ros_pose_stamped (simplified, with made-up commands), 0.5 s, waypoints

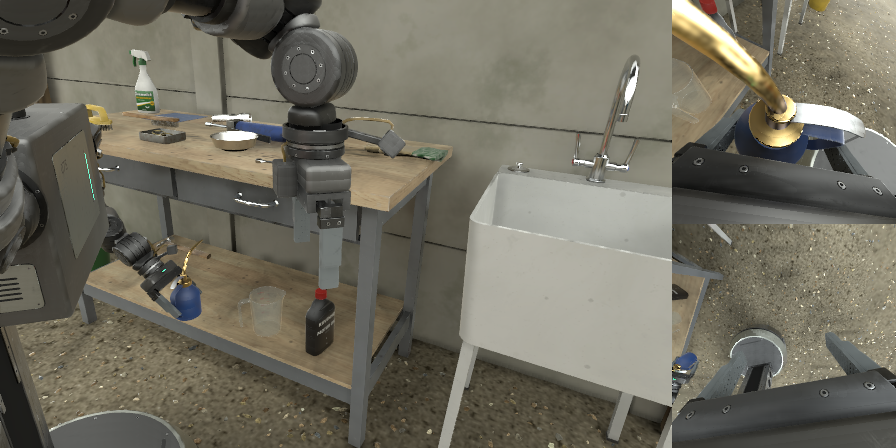R 453 -358 986, 0 0 -100, 0 -100 0, 110. L 266 291 536, 62 -37 -70, -51 -86 1, 102. Camera 331 -794 1215, 30 87 -39, 95 -31 3
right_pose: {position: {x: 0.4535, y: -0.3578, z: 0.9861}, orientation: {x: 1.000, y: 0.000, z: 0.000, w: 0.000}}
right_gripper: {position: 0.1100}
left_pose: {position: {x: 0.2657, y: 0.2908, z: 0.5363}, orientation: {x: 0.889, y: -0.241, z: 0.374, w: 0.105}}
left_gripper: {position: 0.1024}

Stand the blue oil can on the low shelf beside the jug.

right_pose: {position: {x: 0.4533, y: -0.3578, z: 0.9858}, orientation: {x: 1.000, y: 0.000, z: 0.000, w: 0.000}}
left_pose: {position: {x: 0.3224, y: 0.4481, z: 0.4372}, orientation: {x: 0.921, y: -0.039, z: 0.389, w: 0.015}}
left_gripper: {position: 0.0924}
